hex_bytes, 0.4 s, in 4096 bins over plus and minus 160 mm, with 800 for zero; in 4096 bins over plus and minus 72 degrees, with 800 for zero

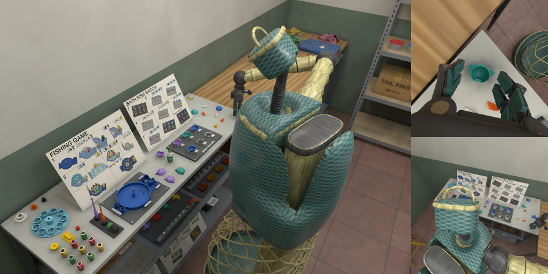R 235 1097 1704, 0 100 -1, -7 -1 -100, 71. Camera 1137, 2 61 79, 100 -3 0

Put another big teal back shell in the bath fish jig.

8028038698008008005DD
